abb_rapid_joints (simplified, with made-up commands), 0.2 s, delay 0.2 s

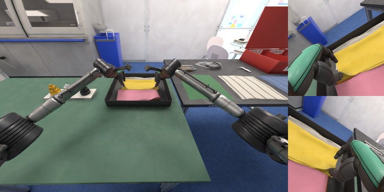R joints 78 25 -59 78 34 -63 50, 722 -79 49, 20 13 -97, 98 -1 20, 17, tips 15 24 124, 15 69 125, 6 44 73, -10 41 62, -22 39 59. L joints 75 32 -55 82 37 -62 45, 721 131 55, 21 -14 -97, -98 0 -21, 17, tips 15 -25 124, 15 -70 125, 6 -43 72, -10 -41 63, -22 -40 56. Torso joints 168. Base. Head 0 28. Camera 190 0 397, 75 0 -66, 0 -100 0
T_ROB_R: MoveAbsJ [77.9,25.4,-59.2,78.4,33.6,-63.4,49.7], v10, fine, tool0;
T_ROB_R: g_MoveTo 17.5;
T_ROB_R: Set_thumb [15.2,24.1,124.0];
T_ROB_R: Set_index [15.3,68.9,124.8];
T_ROB_R: Set_middle [6.5,44.2,72.5];
T_ROB_R: Set_ring [-10.0,41.3,62.2];
T_ROB_R: Set_little [-21.7,38.9,58.5];
T_ROB_L: MoveAbsJ [75.3,32.0,-55.0,81.9,36.8,-61.7,44.9], v10, fine, tool0;
T_ROB_L: g_MoveTo 17.0;
T_ROB_L: Set_thumb [14.8,-24.5,124.1];
T_ROB_L: Set_index [15.0,-69.7,125.1];
T_ROB_L: Set_middle [6.5,-43.3,72.1];
T_ROB_L: Set_ring [-9.9,-41.2,63.5];
T_ROB_L: Set_little [-21.7,-39.9,56.4];
Set_torso [167.7];
Set_base [0.0,0.0,0.0];
Set_head [0.0,28.1];

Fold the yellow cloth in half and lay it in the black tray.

T_ROB_R: MoveAbsJ [78.1,27.8,-58.0,85.1,34.4,-68.2,51.3], v150, fine, tool0;
T_ROB_R: g_MoveTo 16.2;
T_ROB_R: Set_thumb [15.3,24.8,124.1];
T_ROB_R: Set_index [15.2,67.8,125.7];
T_ROB_R: Set_middle [6.4,44.0,73.4];
T_ROB_R: Set_ring [-10.0,41.2,65.3];
T_ROB_R: Set_little [-21.2,39.1,58.4];
T_ROB_L: MoveAbsJ [75.4,34.7,-53.7,88.5,37.7,-66.3,46.4], v150, fine, tool0;
T_ROB_L: g_MoveTo 15.5;
T_ROB_L: Set_thumb [14.8,-25.2,124.3];
T_ROB_L: Set_index [15.3,-68.9,125.5];
T_ROB_L: Set_middle [6.5,-43.5,73.7];
T_ROB_L: Set_ring [-9.9,-40.7,65.7];
T_ROB_L: Set_little [-21.7,-39.9,58.3];
